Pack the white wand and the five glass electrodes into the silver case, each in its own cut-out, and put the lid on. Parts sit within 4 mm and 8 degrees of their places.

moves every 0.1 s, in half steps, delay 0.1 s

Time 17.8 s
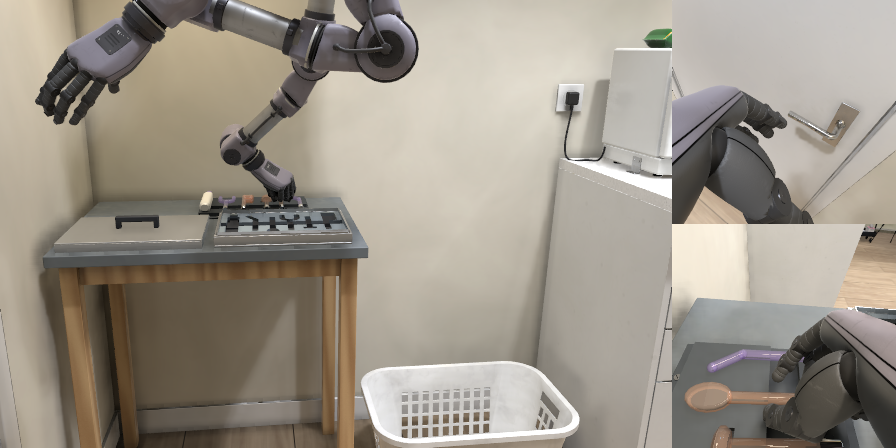C515 R459600666502589546598507482011t515528624i522565625m505544574r489540566l473538560e483503619 L401516485453576546555484582096t515512623i526395624m505394625r484394622l460398603e516498489

R498506499
hold
R501502498t499501500i500499500
Rt499504500i499496500
hold
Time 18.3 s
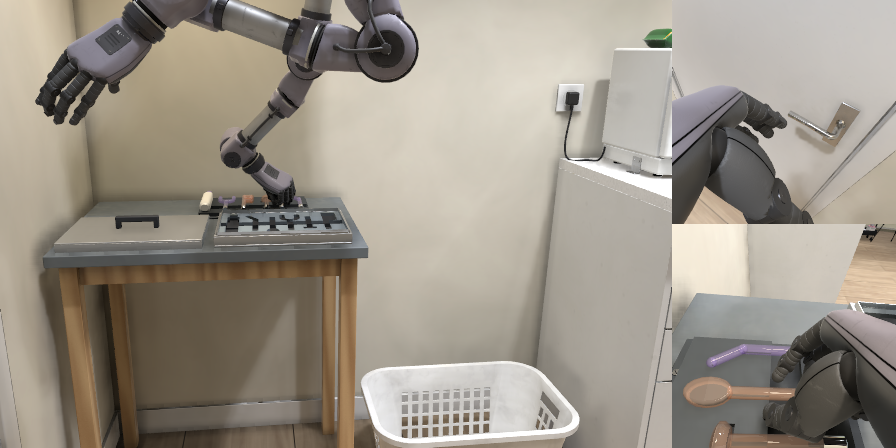C515 R458602666502589546598507482010t516529624i522565625m505544574r489540566l473538560e481503619 L401516485454576546555484582096t515512623i526395624m505394625r484394622l460398603e516498489

Rt500504500i500496500
Rt500504500i500496500
Ri500496500
Rt500504500i500495500
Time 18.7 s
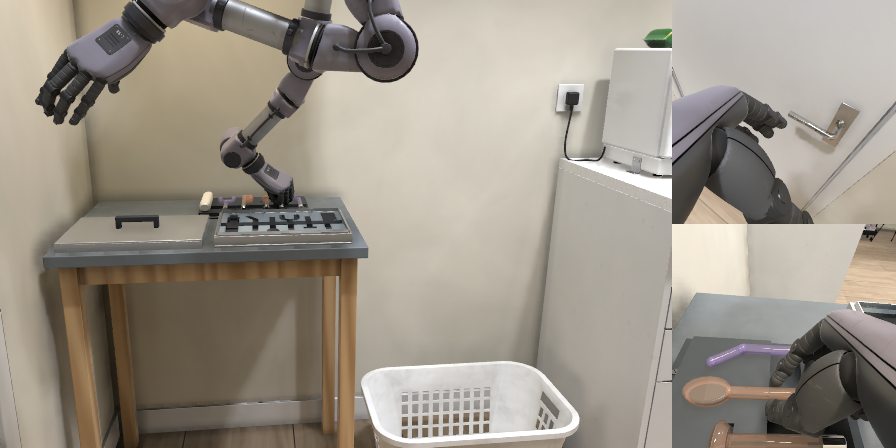C515 R458602666502589546598507482003t515533624i522560625m505544574r489540566l473538560e481503619 L401516485454576546555484582096t515512623i526395624m505394625r484394622l460398603e516498489

Rt500504500i500495500
Rt500501499i500498499
Rt500505498i499495497m500500498r500500499l500500499
Rt501507498i500494497m500500497r500500497l500500497
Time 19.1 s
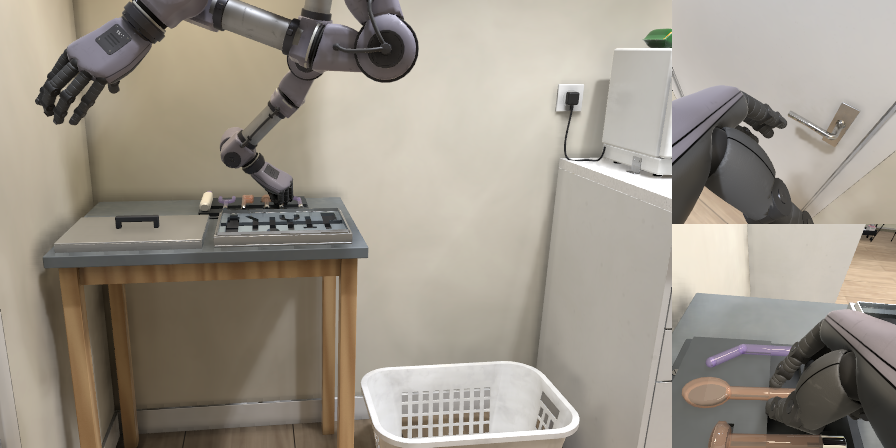C515 R459602666502589546598507482001t515534624i521557626m505544574r489540566l473538560e481503619 L401516485454576546555484582096t515512623i526395624m505394625r484394622l460398603e516498489

Rm500500497
Rm500500497r500500497
Rm500500497r500500497l500500498
Rm500500497l500500498
